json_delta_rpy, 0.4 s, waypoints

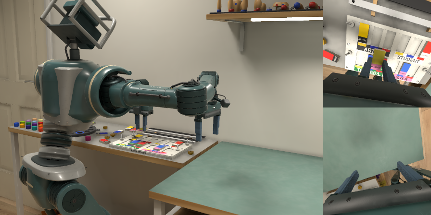R 361 -383 163, 1 -1 -100, -99 -14 0, 110. L 411 76 89, 0 1 -100, 30 -95 -1, 29. Base. Camera -618 -1192 514, 66 72 -19, 74 -68 1

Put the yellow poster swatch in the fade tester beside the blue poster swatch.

{"right": {"position": {"x": 0.1, "y": 0.3, "z": 0.2}, "rotation": {"roll": 0.1, "pitch": 0.0, "yaw": 0.0}}, "left": {"position": {"x": -17.0, "y": -87.1, "z": -23.6}, "rotation": {"roll": -0.3, "pitch": -0.1, "yaw": -0.7}, "grip": 0.18}, "base": {"forward": -0.4, "left": 0.3, "turn_left": 0.0}}
